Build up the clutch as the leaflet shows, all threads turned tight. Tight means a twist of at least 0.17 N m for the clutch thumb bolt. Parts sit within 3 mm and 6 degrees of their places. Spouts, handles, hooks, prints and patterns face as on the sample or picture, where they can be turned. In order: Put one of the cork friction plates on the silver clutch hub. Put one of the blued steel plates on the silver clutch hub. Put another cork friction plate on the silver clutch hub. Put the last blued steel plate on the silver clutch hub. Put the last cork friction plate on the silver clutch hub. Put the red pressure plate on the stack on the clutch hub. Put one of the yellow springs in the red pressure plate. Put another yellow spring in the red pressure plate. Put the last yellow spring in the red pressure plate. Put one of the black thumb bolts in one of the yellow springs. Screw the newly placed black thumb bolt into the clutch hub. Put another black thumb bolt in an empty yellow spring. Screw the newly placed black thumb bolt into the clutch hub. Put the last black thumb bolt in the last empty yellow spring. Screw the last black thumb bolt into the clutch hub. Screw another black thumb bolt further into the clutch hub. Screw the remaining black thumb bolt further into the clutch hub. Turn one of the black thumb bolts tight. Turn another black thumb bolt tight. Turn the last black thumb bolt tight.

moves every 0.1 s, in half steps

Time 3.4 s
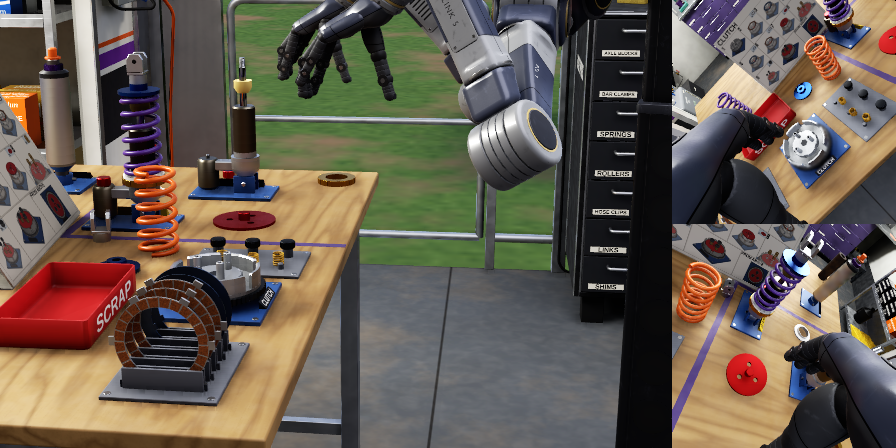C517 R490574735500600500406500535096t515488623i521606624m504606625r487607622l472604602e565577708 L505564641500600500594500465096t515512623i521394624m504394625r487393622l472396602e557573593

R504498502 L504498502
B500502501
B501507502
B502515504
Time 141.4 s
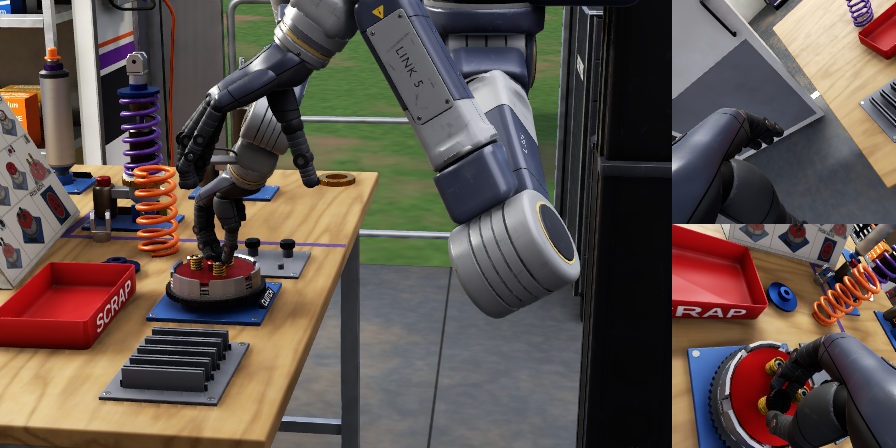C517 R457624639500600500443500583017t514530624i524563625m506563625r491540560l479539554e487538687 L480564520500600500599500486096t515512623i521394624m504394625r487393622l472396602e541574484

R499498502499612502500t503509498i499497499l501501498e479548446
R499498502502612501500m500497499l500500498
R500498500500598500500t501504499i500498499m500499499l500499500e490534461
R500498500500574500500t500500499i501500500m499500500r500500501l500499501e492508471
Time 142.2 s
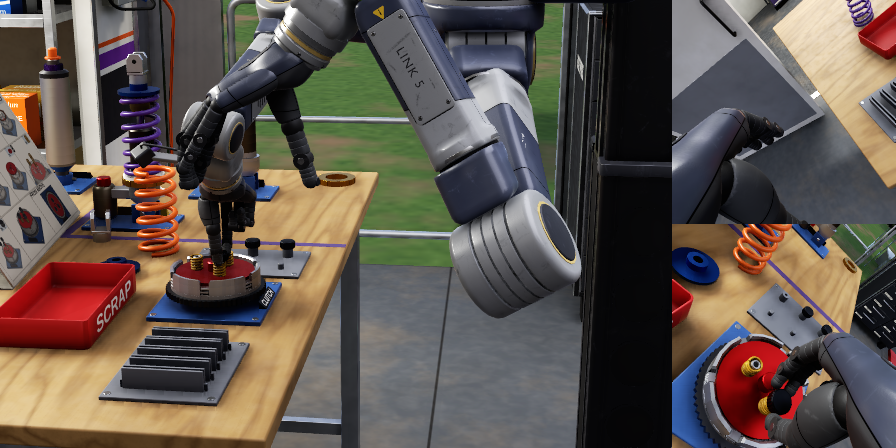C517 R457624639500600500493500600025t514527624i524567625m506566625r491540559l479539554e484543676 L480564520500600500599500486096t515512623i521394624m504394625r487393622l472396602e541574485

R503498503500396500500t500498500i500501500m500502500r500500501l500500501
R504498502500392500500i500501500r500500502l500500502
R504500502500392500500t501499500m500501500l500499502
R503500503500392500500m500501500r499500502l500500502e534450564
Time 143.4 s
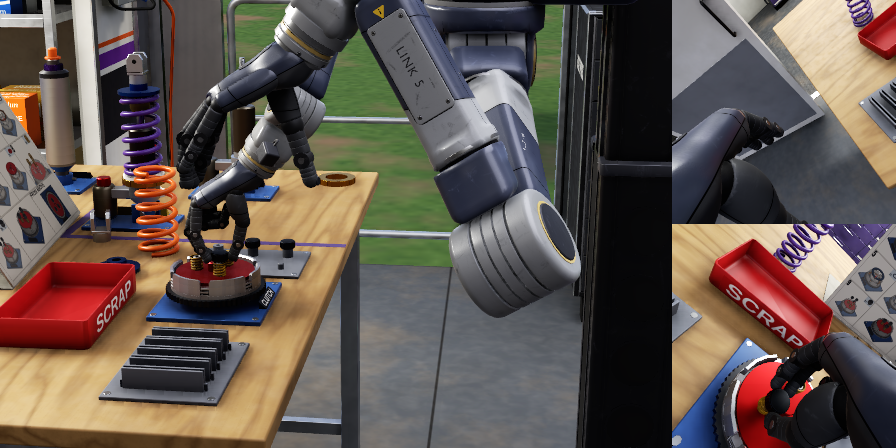C517 R457624639500600499401500514021t515528625i524565626m506565625r490540566l478539560e498529703 L480564520500600500599500486096t515512623i521394624m504394625r487393622l472396602e541574485

R500500500500608500500t502515495i499493497m500491497r500500497l501500498
R498498499502610501500t503522492i498489497m500488495e449554423
R500498500502610501500t503520493i499492497m499491496r500500497l501500497e458544424
R500498500501612503500t504520494i499491498m499491497r500500497l501500497e466534430
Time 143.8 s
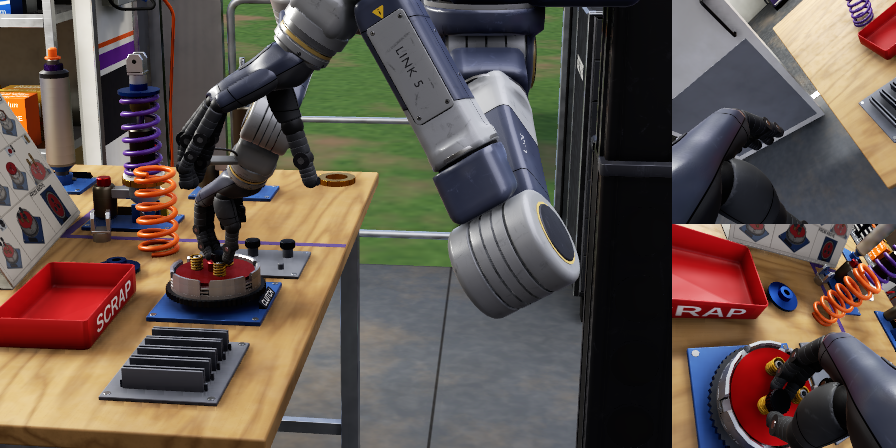C517 R457624639500600500443500583017t513530624i524562624m506562624r490540563l479539557e488540688 L480564520500600500599500486096t515512623i521394624m504394625r487393622l472396602e541574484

R498498499499612502500t504518494i499492498r500500497
R498496499500612500500t504516495i499493498m500493497l500500498e486546451
R500498500500596500500t502508498i499497499m500496498r500500499l500500499e489524459
R500498500500574500500t500499500i500500499m500500499r500500502l500500501
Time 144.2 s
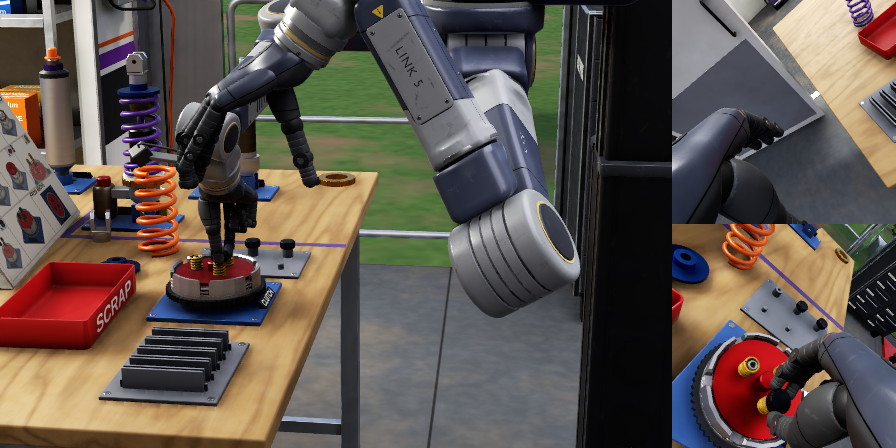C517 R457624639500600500515500599017t513530624i524563625m506562625r490539561l479540555e484548677 L480564520500600500599500486096t515512623i521394624m504394625r487393622l472396602e541574485

R500498500500532500500t500498500i500502500m500501500r500500502
R499498502500482500500t500497500i500503500m500502500e499488502
R502498501499440502500t501497500i500503500m500502500
R501498503499410502500e506462528
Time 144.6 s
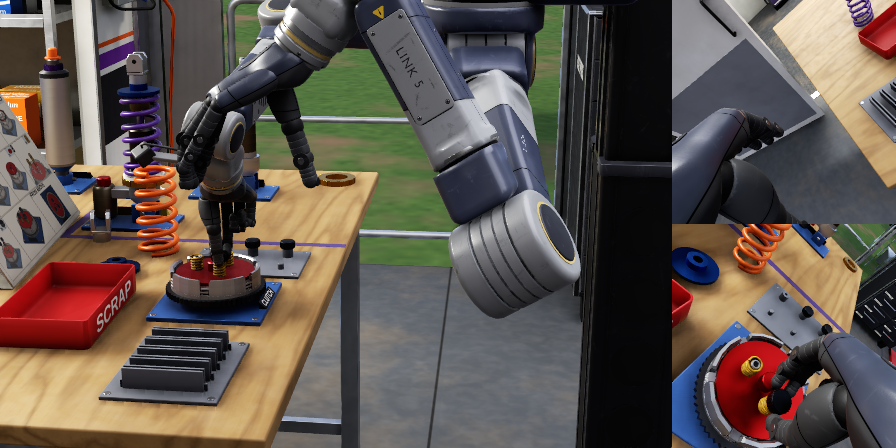C517 R457624639500600500493500600024t513527624i524566625m505565625r490539563l479540556e484547678 L480564520500600500599500486096t515512623i521394624m504394625r487393622l472396602e541574485

R501498503500394500500i500500499m500501499
R503498503500392500500i500499500m500501500e518454546
R504500502500392500500i500501500m500502500r500500502l500500502e525448556
R504500502500392500500t501499500i500502501m501503500
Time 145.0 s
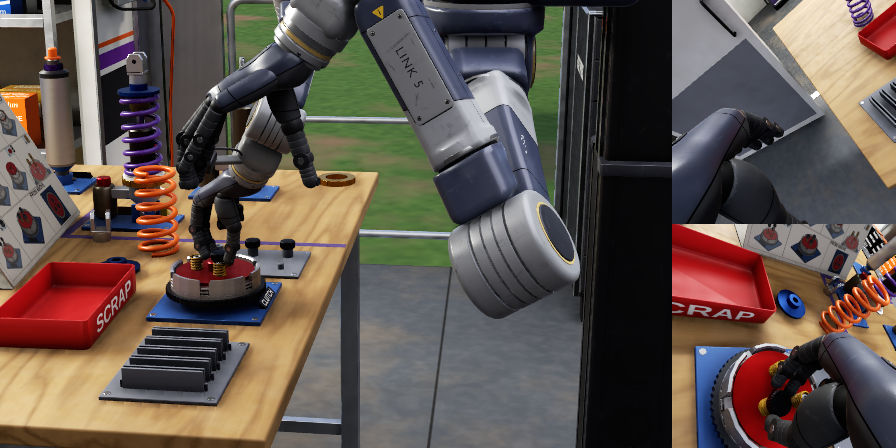C517 R457624639500600500421500562025t514526624i524566624m505567625r490539564l479539557e488536688 L480564520500600500599500486096t515512623i521394624m504394625r487393622l472396602e541574484

R503498503500392500500m501502501e544446568
R503500503500392500500t501500501i500502501r500501502l500500502
R503500503500406500500t501504501i500496501m500496501e547452554
R501498503500428500500m500495500
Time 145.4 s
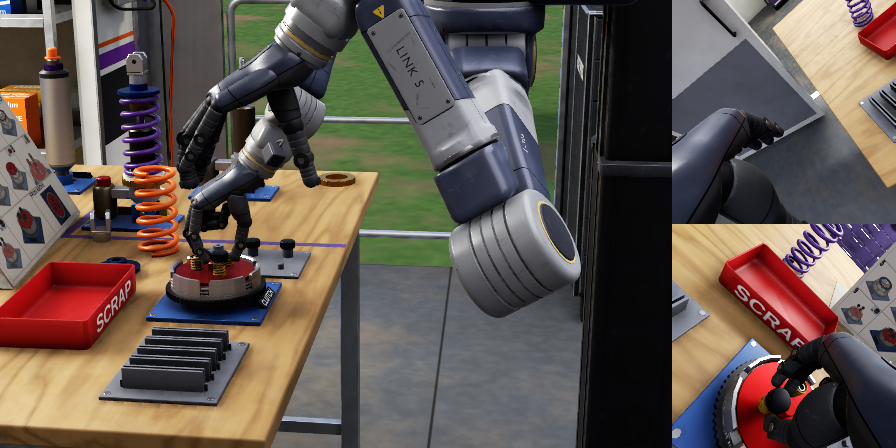C517 R457624639500600501400500492024t515527625i524566626m506566626r490540566l478539560e498525701 L480564520500600500599500486096t515512623i521394624m504394625r487393622l472396602e541574485

R499498502500456500500t500502500i499499500m500499500
Rt501509497i499496498m500496498r500500499l501500499
R500498500498498499500t500502500i500498500m500499500r500499500l501500500
Rt500504499i500496499m500497499r500500499
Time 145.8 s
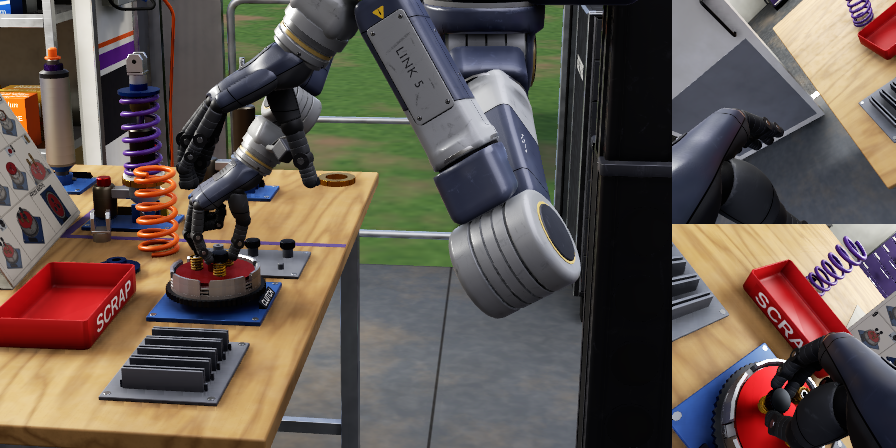C517 R457624639500600500402500478020t515529624i524564626m506564625r490540566l479539559e501522703 L480564520500600500599500486096t515512623i521394624m504394625r487393622l472396602e541574485

Rt501511497i499493498m500495498r500500498l500500498
R502500501499514502500t502519494i498490497m500492497r500500497
R502498501499538502500t502516495i499492498m500494498r500500497e485522489
R500498500500566500500t502513496i499493498r500500497l501500498
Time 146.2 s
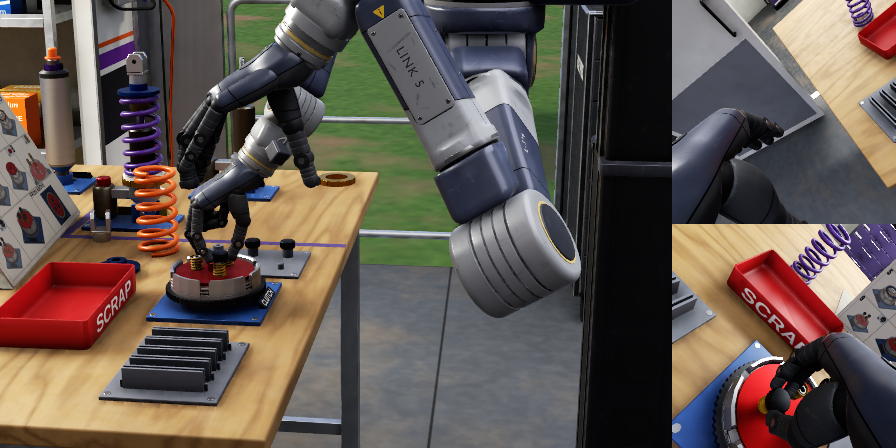C517 R457624639500600500400500498017t514531624i524563625m507563625r490540563l479539557e499525703 L480564520500600500599500486096t515512623i521394624m504394625r487393622l472396602e541574485

R498498499500592500500t502512496i499494498m499495498r500500497l501501498e454546453
R500498500500606500500t502510498i499495499m499497499r500500497l501501498e448550431
R500498500502610501500t502509498i499497499r500500497l500500498
R500498500502610501500m500498499l500500498e462552435
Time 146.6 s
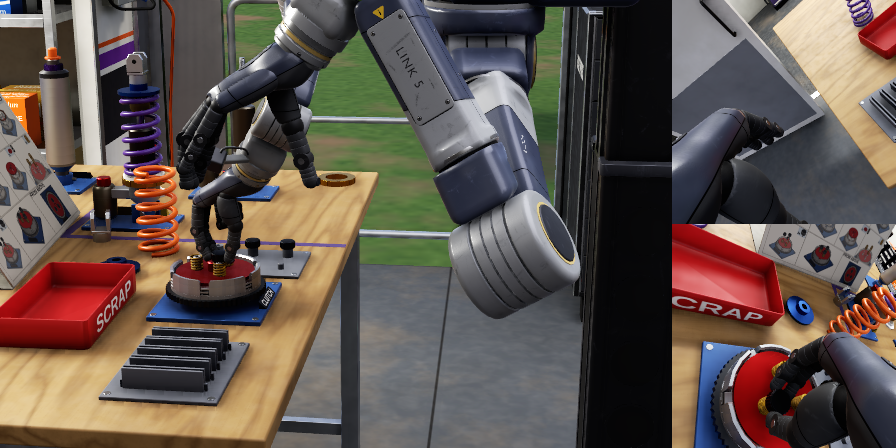C517 R457624639500600500428500570018t514530624i524562625m506562625r490540559l479540554e490536691 L480564520500600500599500486096t515512623i521394624m504394625r487393622l472396602e541574484

R500498500499610502500t503508498r500501497l500500498
R500498500499610502500t503507499i500498500m500499500r500501498l500501498e479548446
R500498500500610500500t503506499r500501500
R500498500500596500500t502503500i500499500m500499500l501500500e490534461
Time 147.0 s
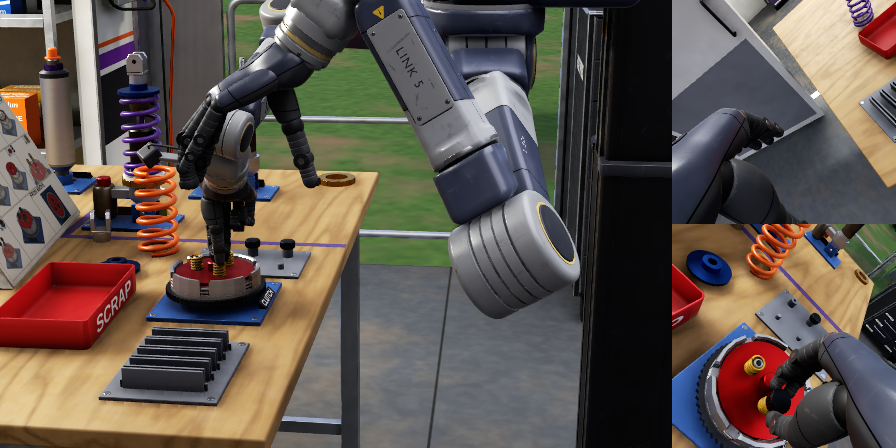C517 R457624639500600500502500600018t514530624i524563626m506564625r490541558l479541552e485547679 L480564520500600500599500486096t515512623i521394624m504394625r487393622l472396602e541574484

R501500503500574500500t500499500i500500499m500499500r500499501l500499501e491508468
R502500501500530500500t500498499i499501499m500501499e494486482
R502500501500482500500t500497500i500503500m500502500
R502498501500438500500t500496500i500504500m500504499
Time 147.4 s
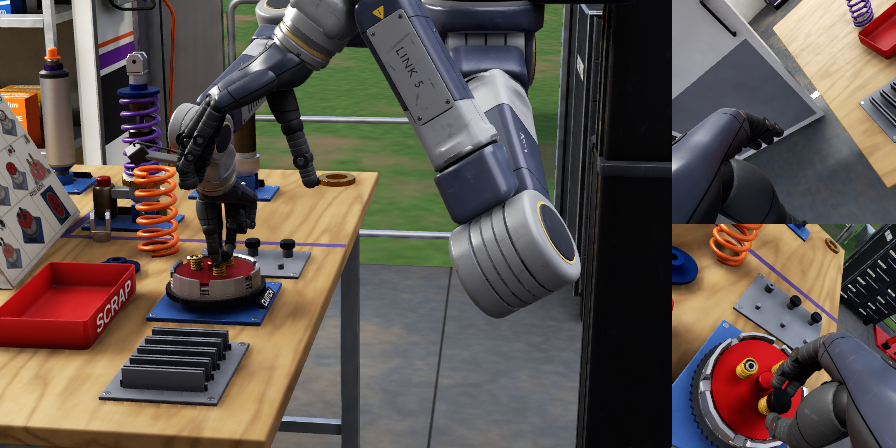C517 R457624639500600500510500599023t514527624i524565625m506565625r491540559l478540553e484546676 L480564520500600500599500486096t515512623i521394624m504394625r487393622l472396602e541574485

R501498503500408500500i500503500e506460528
R503500503500396500500
R503498503500392500500t501499500i500501500m500501500r500500503l500500502
R502498501500390500500r500500504
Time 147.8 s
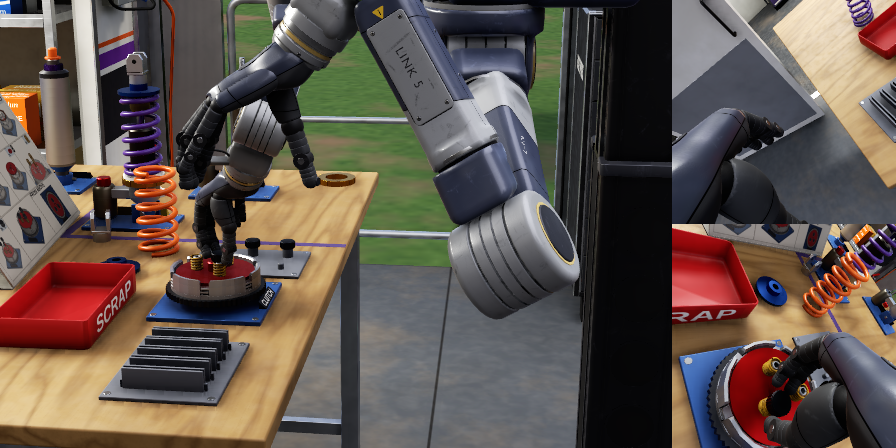C517 R457624639500600500436500577028t514525624i524568625m506568625r491540560l478540554e486538684 L480564520500600500599500486096t515512623i521394624m504394625r487393622l472396602e541574484

R504500502500392500500r500499503e534458564
R503500503500392500500i500501500m500501501r500500502l500500502e544450568
R501498503500392500500t501501500r499501504l501499505e551448566
R504498502500406500500t501506500i500496500m500496500l501499504
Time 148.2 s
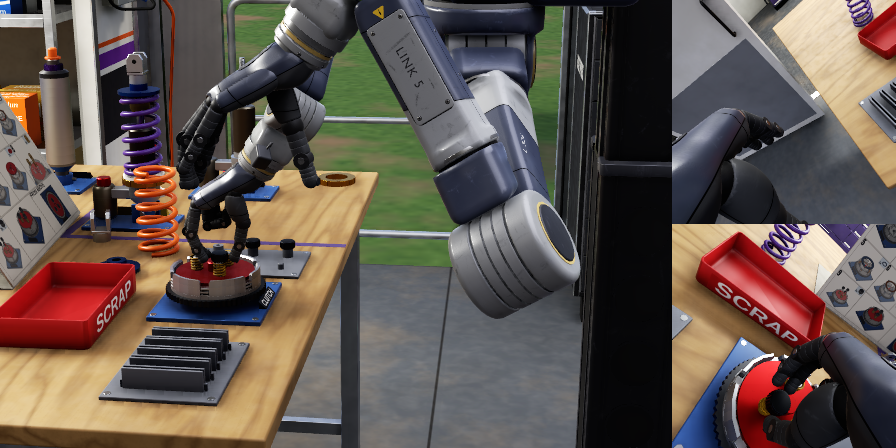C517 R457624639500600501400500506029t515525624i524569625m506569625r490540564l479539558e495527698 L480564520500600500599500486096t515512623i521394624m504394625r487393622l472396602e541574484

R503500503500428500500i500496500m500495500r500501503e536464534
R501500503498470499500i500496500m500495500
R497498501498520499500t500503499i500499500m500499500
R498498499497564501500t501513496i499495498m500495497r500500498l500500498e471536475
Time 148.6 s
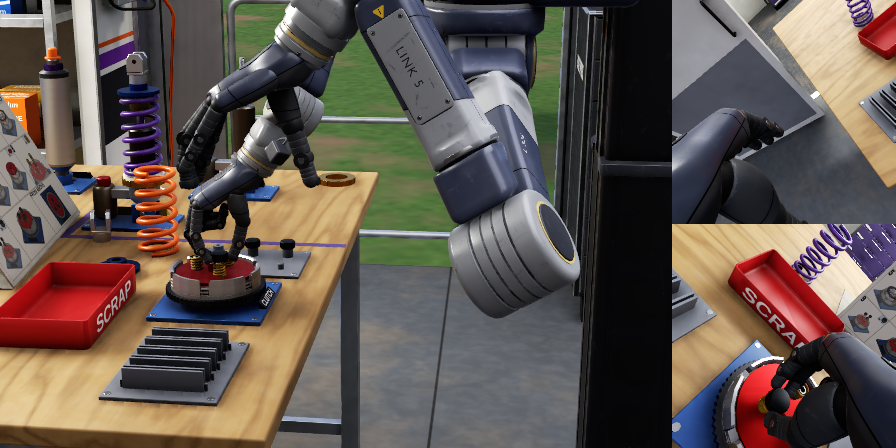C517 R457624639500600500400500497020t515529624i524565625m506564625r490540566l479539559e499524702 L480564520500600500599500486096t515512623i521394624m504394625r487393622l472396602e541574484

R500498500499592502500t502522492i498491497m500491496r500500497
R498498499500606500500t503522492l501500497e449552436
R498498499500612500500t503522493i499491498m500492497r500500497l501501497
R498498499501614503500t504521493r500500497e460552429
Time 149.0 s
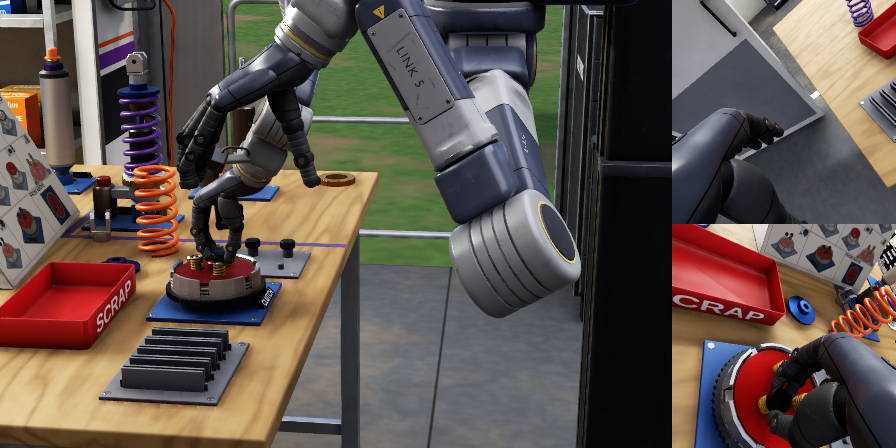C517 R457624639500600499428501569016t513531624i524563625m506563624r490540562l479539556e490535691 L480564520500600500599500486096t515512623i521394624m504394625r487393622l472396602e541574485

R497498501502612501500t504520493l500500498
R497498501502612501500t505518494i499493498m500493498r500500497l500500498e478546443
R499498502500612500500t505514496i499495499m500495499
R499498502500598500500t502507498i499498499m500498499r500500499e491536464
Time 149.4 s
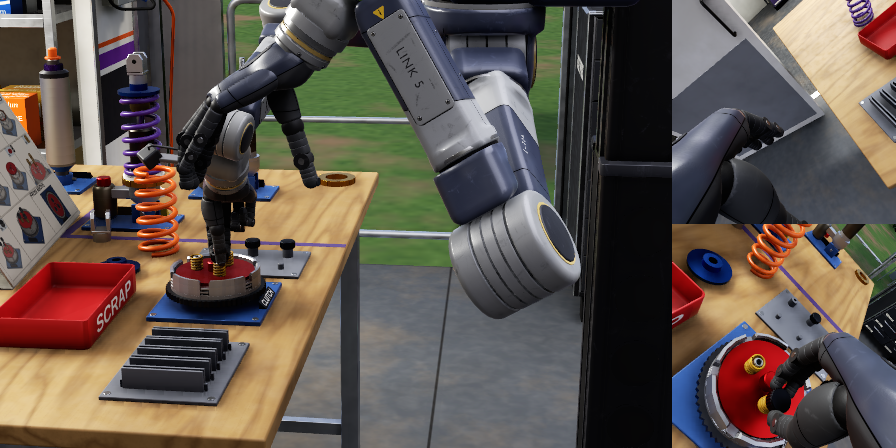C517 R457624639500600499501501600017t513531624i524563625m506563625r491540559l479540554e485546679 L480564520500600500599500486096t515512623i521394624m504394625r487393622l472396602e541574484

R499498502500574500500t500499500i500499500m500500499r500500502l500500501e492512471
R499498502502532501500t500498500i500501500m500501500r500500502e493488480
R501498503501484503500t500497500i500502500m500502500
R502498501499440502500t500497500i500504500m500503500
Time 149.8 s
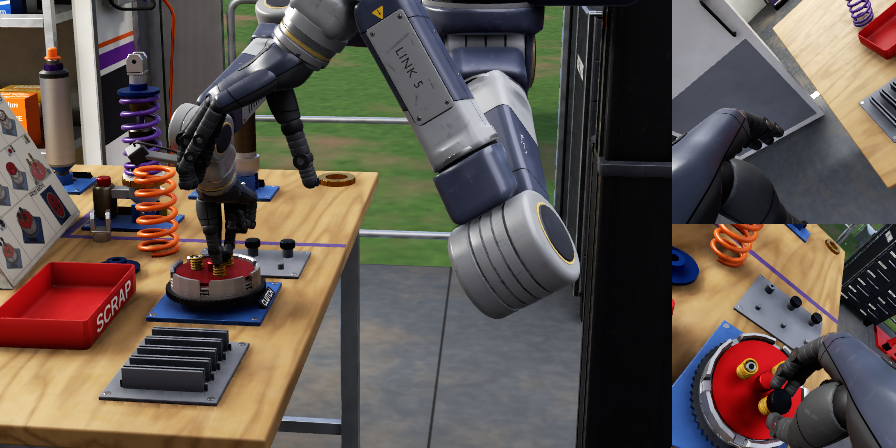C517 R457624639499600500510500599022t513528624i524565625m506565625r491540561l479540555e484545675 L480564520500600500599500486096t515512623i521394624m504394625r487393622l472396602e541574485

R501498503498410499500e505464524
R501498503501396498500i500501500
R504500502500392500500t501498500i500501500r500500501l500500501
R504500502500390500500t502498500m500501500r500500502l500500502
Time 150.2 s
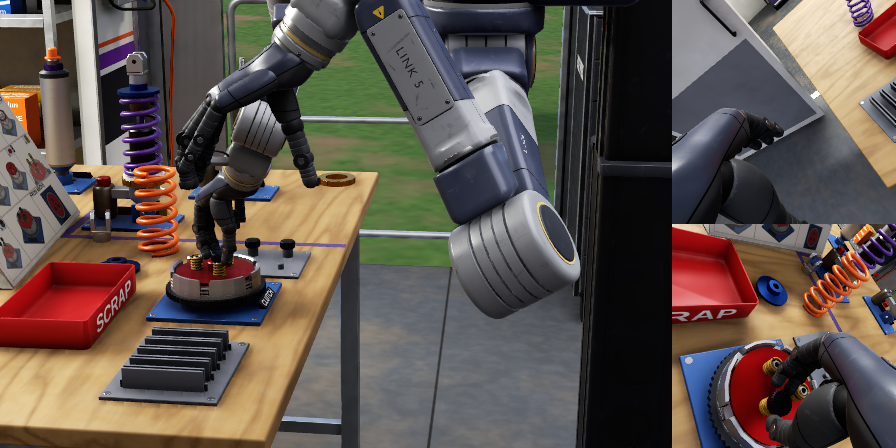C517 R457624639500600500436500577026t513526624i524567625m506567625r491540562l479540555e486537684 L480564520500600500599500486096t515512623i521394624m504394625r487393622l472396602e541574485

R503498503500392500500i500501500r499500503e535454566
R503498503500392500500r499500503l500500502e542446565
R504500502500392500500t501500500r500500503l500499503
R504500502500406500500t501504500i500496500m500496500r500500502e547460558
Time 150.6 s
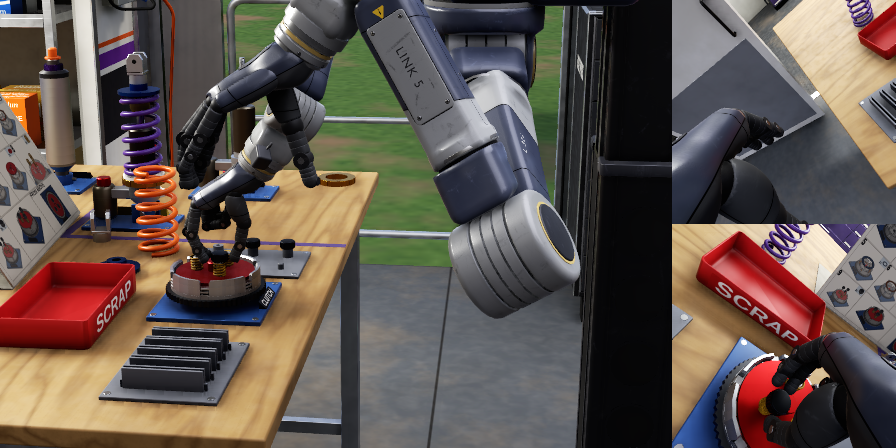C517 R457624639500600501400500506028t514525624i524568625m506568625r490540565l478539558e495527698 L480564520500600500599500486096t515512623i521394624m504394625r487393622l472396602e541574485

R503500503498428499500e541478547
R499498502498470499500i500496500e524504531
R497498501499520502500t500501500i499500500m500501500
R500500500499564502500t501506499i499497499m500498499r500500499e472542478
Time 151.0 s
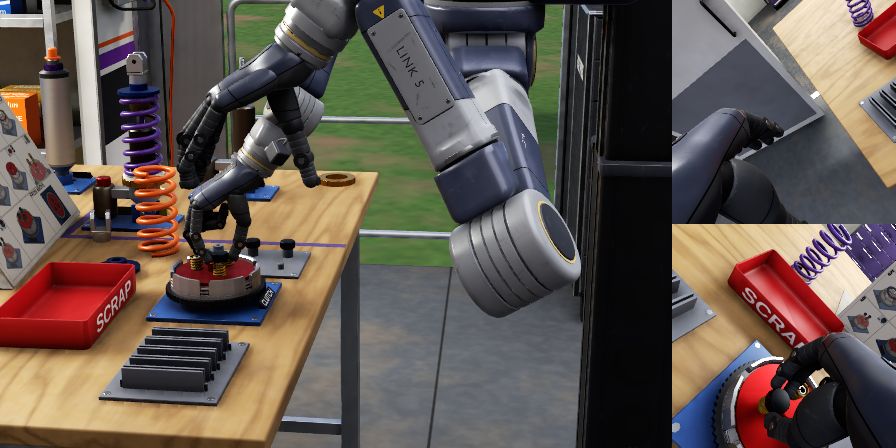C517 R457624639500600500400500497022t515528624i524565625m506565625r490540566l478539559e500527704 L480564520500600500599500486096t515512623i521394624m504394625r487393622l472396602e541574485

R500498500499592502500t502518494i498492497m499493497r500500497l501501498e454550449
R498498499500606500500t503528489i498486495m499487495e449554436
R498498499500612500500t504527489r500500497l501501497e452556428
R500498500502612501500t504527490i498486496m500489496r500500497e459550427
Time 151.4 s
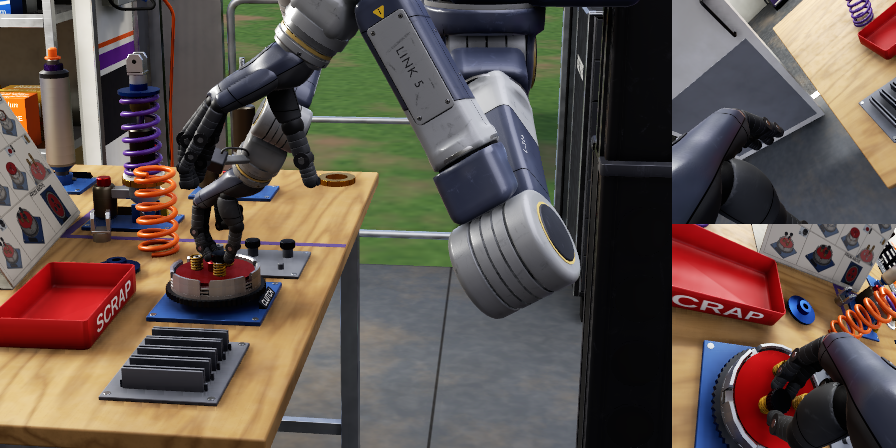C517 R457624639500600499428501569016t514531623i523563624m506562624r490540563l479540557e490538692 L480564520500600500599500486096t515512623i521394624m504394625r487393622l472396602e541574484

R500498500502612501500l501500498e466538425
R497496501499612502500t504524491i499488496m500490496r500500497l500500498
R499498502499612502500t504520493i499490497m500492497e486544451
R499498502500596500500t502510498i499496499m500496499r500500499e489526459
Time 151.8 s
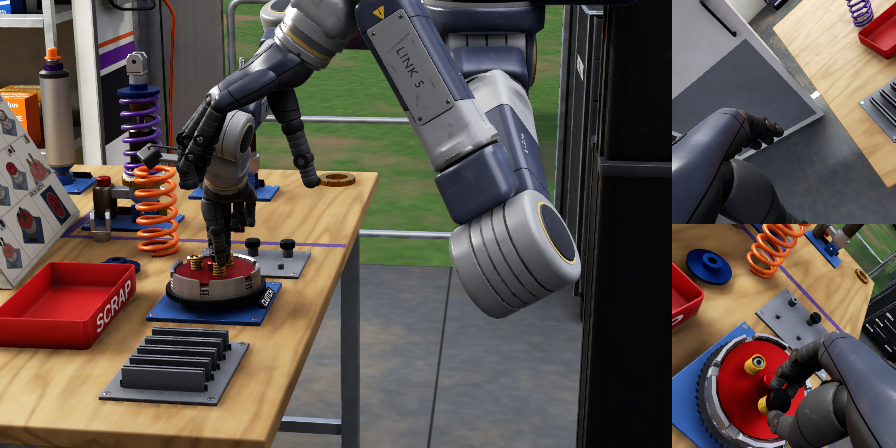C517 R457624639500600500501500600016t513531624i524562625m506562624r490540560l479540554e485548679 L480564520500600500599500486096t515512623i521394624m504394625r487393622l472396602e541574485

R500498500500574500500t501500500i499500500m500499500r500500501l500500501
R500498500500532500500t500499500i499502500m500501500
R502498501500484500500t501497500i500503500m500502500e498490499
R502498501499440502500t501497500i500503500m500503500r500500501
